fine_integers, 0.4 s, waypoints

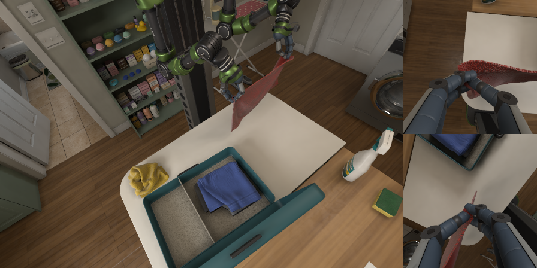R 436 -138 318, 10 0 -100, -85 -53 -8, 0, tips 0 -7 145, 12 0 146, -12 3 147. L 404 238 317, 45 0 -89, -4 -100 -2, 0, tips 0 5 144, 12 2 144, -12 -3 146. Base. Camera 872 -543 895, -53 27 -81, 60 79 -13
43599,-13838,31788,-27027,15019,-1334,0,0,-723,14472,1152,-33,14572,-1151,271,14697,40438,23842,31724,-30474,654,-7324,0,0,456,14420,1152,210,14370,-1151,-308,14639,0,0,0

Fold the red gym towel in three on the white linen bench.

41353,-14215,31192,-27004,15163,-1247,0,0,2440,12380,1152,-2489,13018,-1151,-2422,13026,38338,23587,30753,-30708,327,-6585,23,0,-2564,12293,1151,1998,13249,-1152,2283,13072,-1,18,1
